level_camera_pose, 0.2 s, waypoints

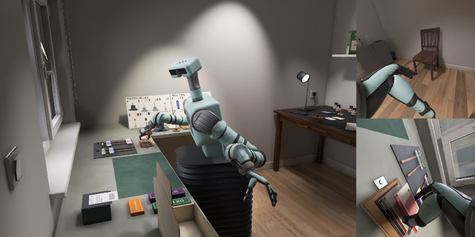R -261 607 1854, -13 92 38, -96 -2 -29, 28, tips 13 11 104, 13 66 105, 5 38 53. L 285 533 865, -18 82 -54, -94 2 34, 81, tips 13 10 103, 18 -89 104, 3 -90 105. Base. Camera 649, -1 24 97, 100 2 0
R435652713487592538404498471028t500500500i500500500m500500500 L571633466482582446406502534081t500500500i500500500m500500500 B500500500

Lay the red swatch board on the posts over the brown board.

R435652713487592538404498471013t501514498i501486498m500500501
